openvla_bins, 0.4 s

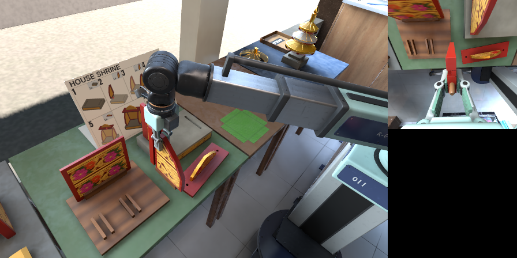R -89 39 664, -9 70 71, 70 -46 54, 13. Base. Camera 772, 9 -70 -71

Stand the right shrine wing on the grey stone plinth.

172 86 168 128 128 128 0 128 128 128
